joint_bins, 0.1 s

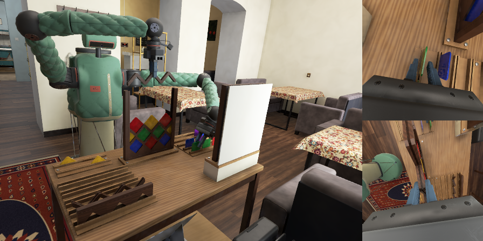R joints 122 14 -97 88 -58 90 154, 711 140 433, -1 3 -100, 99 15 0, 15. L joints 99 67 -112 99 -59 57 117, 773 405 48, 8 -54 -84, -99 -15 0, 24. Torso joints 524. Base. Camera 1700 -283 554, -81 50 -31, 50 86 8

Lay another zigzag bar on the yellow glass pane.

128 129 128 130 127 126 129 0 128 128 128 128 128 128 128 55 128 128 128 128
